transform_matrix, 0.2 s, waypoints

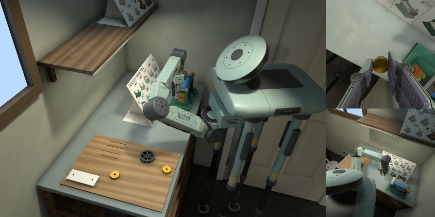R 372 -257 185, 0 1 -100, 12 -99 -1, 24. Base. Camera 653 1026 1082, -13 -78 -61, -99 14 3
matrix: 0.993 0.118 0.001 0.372 0.117 -0.993 0.015 -0.257 0.003 -0.015 -1.000 0.185; gripper: 0.024
base: 0.000 0.000 0.000

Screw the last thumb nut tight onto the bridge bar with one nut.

matrix: 0.991 0.131 -0.002 0.334 0.131 -0.991 0.010 -0.298 -0.001 -0.010 -1.000 0.189; gripper: 0.015
